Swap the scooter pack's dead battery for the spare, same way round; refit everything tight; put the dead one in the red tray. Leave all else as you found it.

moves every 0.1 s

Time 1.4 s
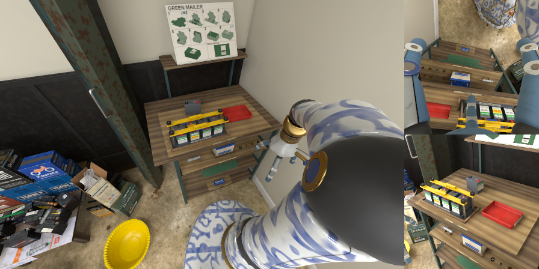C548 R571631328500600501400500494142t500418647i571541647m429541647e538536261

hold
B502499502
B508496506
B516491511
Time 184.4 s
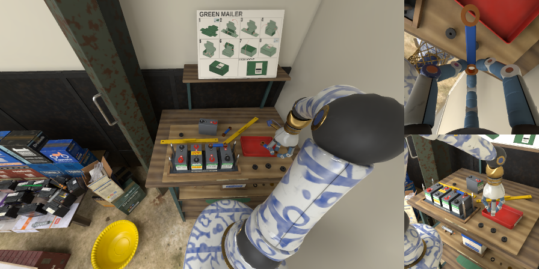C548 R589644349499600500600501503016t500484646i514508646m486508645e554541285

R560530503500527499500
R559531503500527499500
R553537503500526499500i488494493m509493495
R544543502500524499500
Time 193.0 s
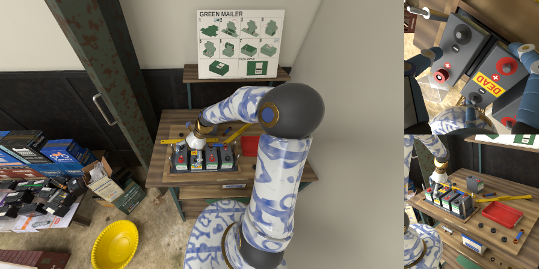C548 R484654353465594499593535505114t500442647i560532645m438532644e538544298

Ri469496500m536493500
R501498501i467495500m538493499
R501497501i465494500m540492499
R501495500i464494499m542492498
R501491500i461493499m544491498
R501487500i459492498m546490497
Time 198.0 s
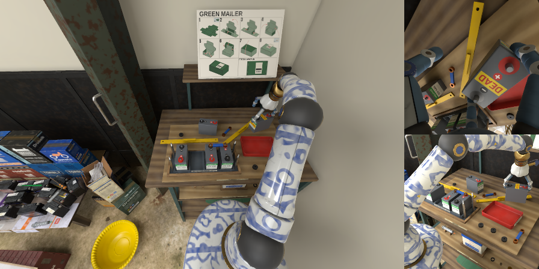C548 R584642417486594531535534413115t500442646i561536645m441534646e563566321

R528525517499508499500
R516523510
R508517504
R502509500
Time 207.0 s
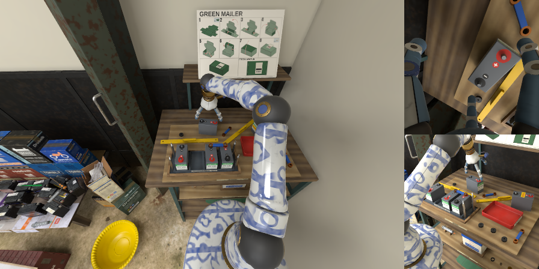C548 R509643418505594535488535407142t500418647i571541647m429541647e548569328

hold
hold
hold
hold
R500508500499500500500
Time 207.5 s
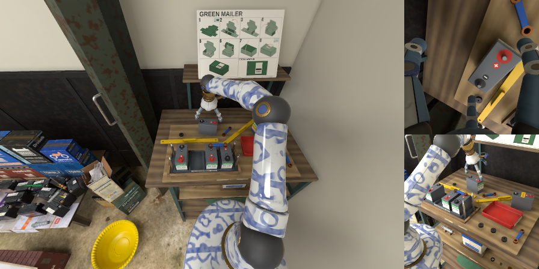C548 R509643419505594535487535407142t500418647i571541647m429541647e548570328

R500517500
R500521501e503509506
R500519500
R500515499
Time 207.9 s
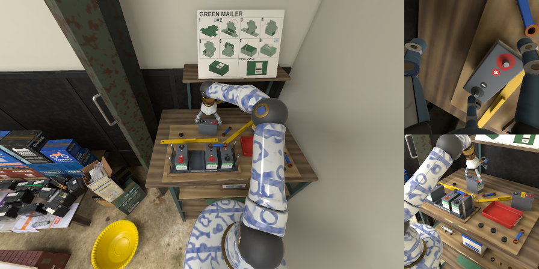C548 R509652419505594534488535407142t500418647i571541647m429541647e549573330

R500512499
R500507500
R501503500
hold
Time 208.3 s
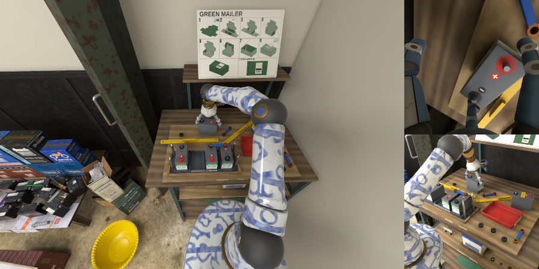C548 R509654419505594534488535407142t500418647i571541647m429541647e549574331

R500500500
hold
R500500500
Rt500503500i497499500m502498500
Rt500509500i493496500m507495500
Rt500512500i490494500m510494500
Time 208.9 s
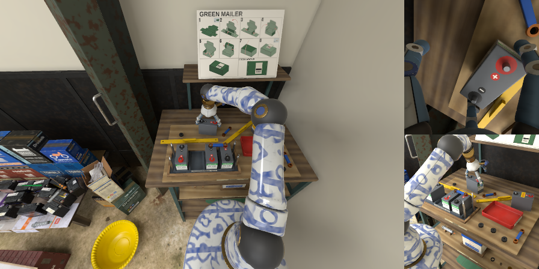C548 R509654419505594534488535407135t500425647i566538647m434538647e549574331

Rt500510500i490494500m509495500
Rt500507500i490495500m506497500
Rt500506500i501501500m498502500
Rt500505500m498502500
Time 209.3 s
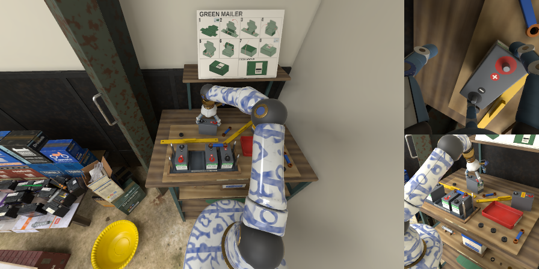C548 R509654419505594534488535407124t500435647i563535646m436537646e549574331

Rt500506499
Rt500506500
Rt500503501i485492502m514492503
Rt500494500i498499500m502499500
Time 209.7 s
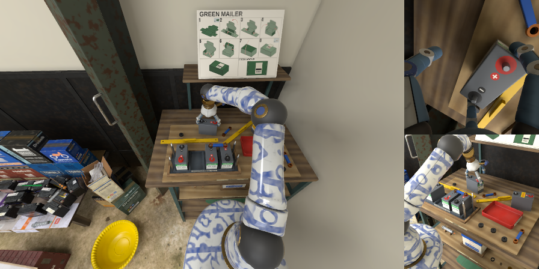C548 R509654419505594534488535407119t500441647i562535647m437536647e549574331

Rt500499500i501501500m499501500
Ri489495502m511495502
Rt500521500i466481500m534481501
Rt500536496i446470491m554469493
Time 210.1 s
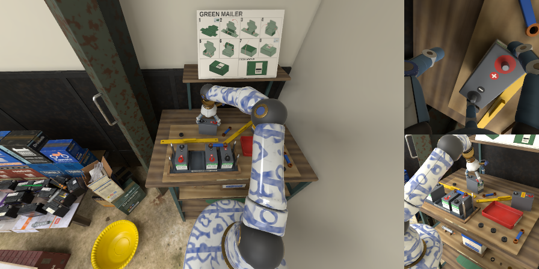C548 R509655418505594534488534407108t500451647i561530647m439531647e549574331

Rt500536493i441469486m559468488
Rt500520495i441474486
Rt500505499
Rt500468505i487508499m514505498
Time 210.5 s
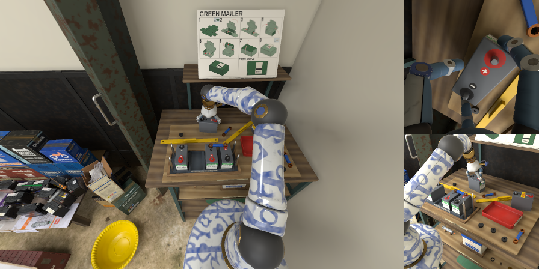C548 R509655418504594534488534407084t500476643i560515648m439518648e549574330

Rt500464505i488514498m514510498
Ri487514498m515511497
Ri484508498m518505498
Ri482505499m520503499
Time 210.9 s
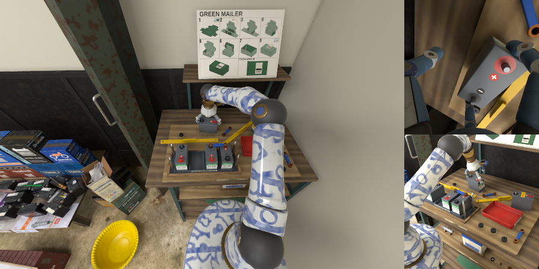C548 R509655419505594535488535407113t500442647i561529644m438530644e549574331

Ri480503500m522500500
Ri478502501m524499501
Ri476501501m527499501
Ri474501501m529498501
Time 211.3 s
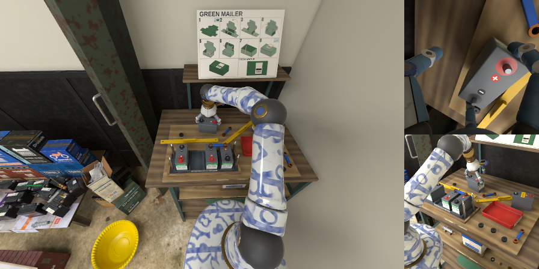C548 R509654419505594535488535407114t500442647i560532644m438532644e549574331

Ri472501501m532497501
Ri470500502m534497501
Ri468499501m536496500
Ri466498501m539495500
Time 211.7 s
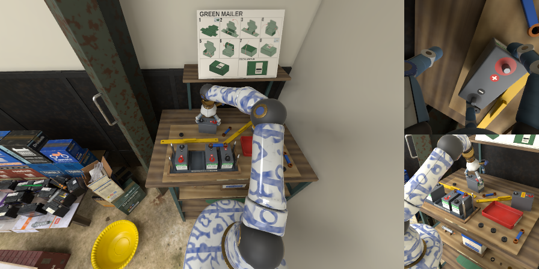C548 R509654419505594535488535407114t500442647i559532645m438533644e549574331

R501499498i465498500m541494499
R502497498i464497499m544493499
R502495498i463497498m546492498
R502491498i461496498m548491497
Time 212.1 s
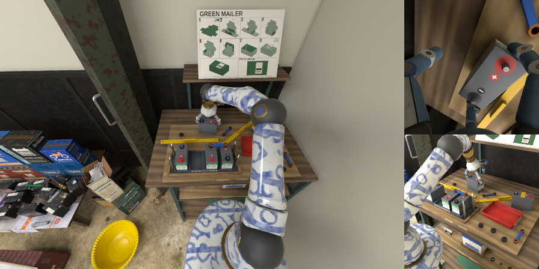C548 R509654419505594535488535407115t500442647i560533646m439534645e549574330

R501487498i459495497m550490496
R500483499i456493496m550489494
R499484499i453491495m551488493
R500488499i451490495m552488493
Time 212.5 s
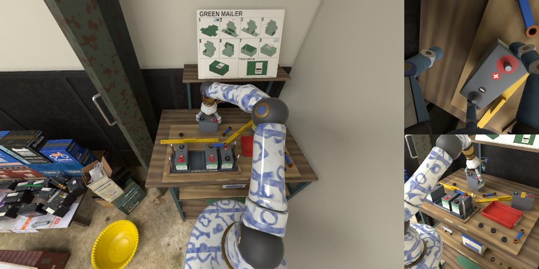C548 R509650419505593535488536407115t500442647i561534646m440534646e549572329

R500491498i450489493m553487492
Ri449489493m553488492
Ri447488493
hold
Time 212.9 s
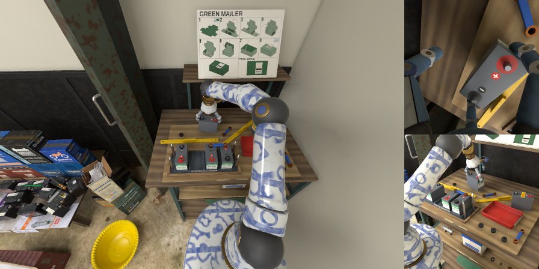C548 R509649419505593535488536407115t500442647i561534646m441533646e549572329

Ri445487492
hold
Ri445488492
hold
Rm553489492
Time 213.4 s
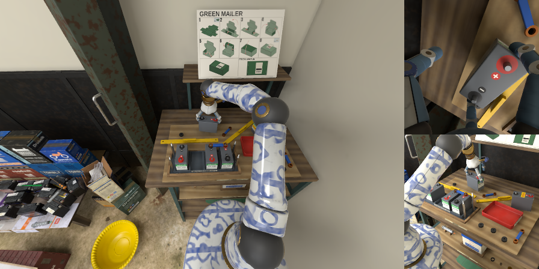C548 R509649419505593535488536407115t500442647i561534646m440533646e549572329

hold
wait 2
R497489491499505500500i445489492m554489492
R494483483499510500500
R491479478499519500500i444489492
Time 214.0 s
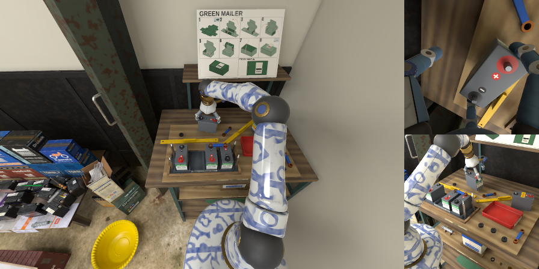C548 R508647416507593535481536409115t500442647i561534646m440534646e547569327

R491480478498527500500
R491481480498532500500m554489492
R492482481498533500500
R493482482498533500500
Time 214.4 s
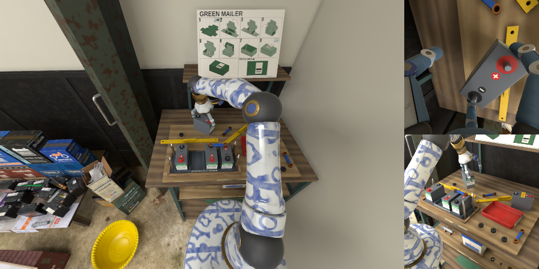C548 R505640408520594529445535424115t500442647i561535646m440534646e538564324

R493482482498533501500m554490492e482503502
R492482482499533501500e483504503
R493483482499533500500i444489492
R492483483499533501500
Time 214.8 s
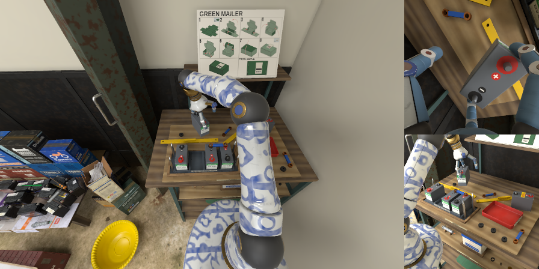C548 R503635400531594516416535458115t500442647i561535646m440534646e531565324

R493483483499533501500m555490492
R493482483499533501500
R493483483499532501500
R493484483499532502500
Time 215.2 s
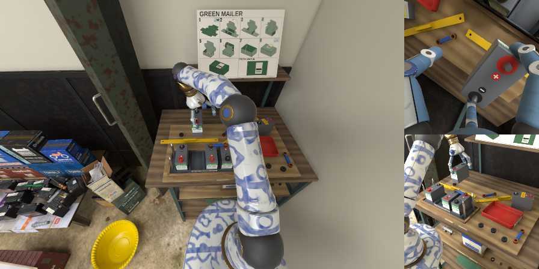C548 R500629393534594499406534501116t500442647i561535646m440534646e524568325

R494484483500533502500
R494484482500533501500
R493486481500532501500
R492488480500532502500
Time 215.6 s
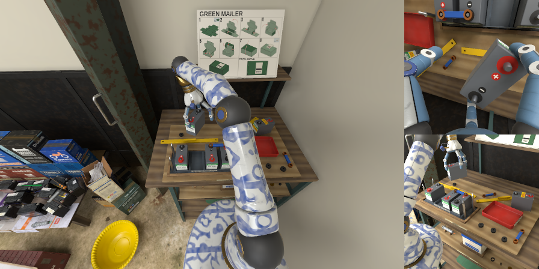C548 R497625386531594485415534540116t500442647i561535646m440534646e521569326

R493489480501533502500
R494491480501533501500
R493492480501532501500
R493492480501532502500e514485490
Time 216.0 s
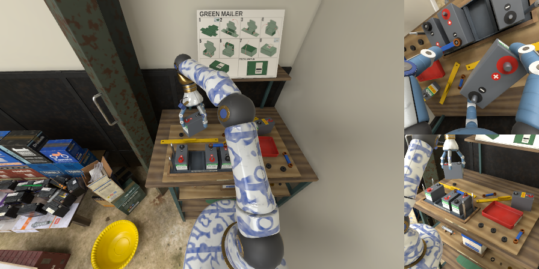C548 R494623377520594474442533574116t500442647i561535646m440534646e523565323

R493492479501533502500
R494492479501533501500
R493493479502533501500
R493493479502533501500
